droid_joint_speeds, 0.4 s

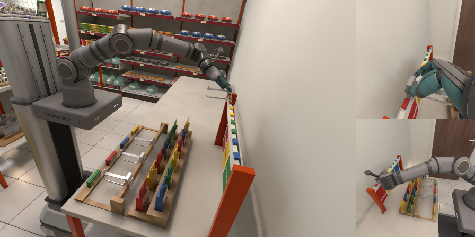R joints -2 52 32 54 91 -69 -23, 722 57 1111, 81 0 -59, 0 -100 0, 14, tips 14 21 104, 14 57 105, 5 38 53. Torso joints 574. Base. Camera 650 -632 1313, -15 86 -48, 97 23 11

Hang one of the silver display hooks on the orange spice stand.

[-0.10, 0.19, 0.00, -0.38, 0.04, -0.09, -0.25, 1.00, 0.000, 0.000, 0.000, 0.000, 0.000, 0.000, 0.000, 0.000, 0.000, 0.000, 0.000, 0.000, 0.000]
